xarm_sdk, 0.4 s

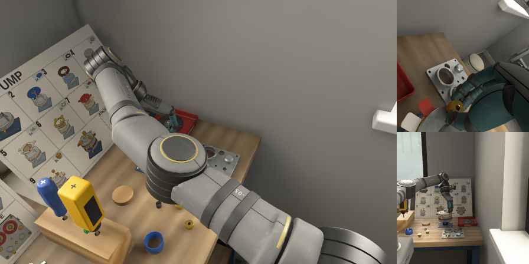R 479 -263 108, 0 0 -100, -96 -28 0, 13, tips 13 26 104, 21 52 105, 4 51 106. Base. Camera 143 204 638, 33 -64 -69, -90 -43 -3
arm.set_servo_cartesian([478.8, -262.9, 107.9, -179.9, -0.3, -73.6])
arm.set_gripper_position(135)
arm.move_thumb(12.5, 26.4, 104.4)
arm.move_index(20.5, 52.0, 105.4)
arm.move_middle(4.0, 51.5, 105.8)
base.move(0.0, 0.0, 0.0)

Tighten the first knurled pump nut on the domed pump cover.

arm.set_servo_cartesian([478.8, -263.0, 108.5, -180.2, 0.0, -31.2])
arm.set_gripper_position(198)
arm.move_thumb(13.0, 24.0, 104.4)
arm.move_index(20.5, 55.4, 105.3)
arm.move_middle(3.9, 55.3, 105.9)
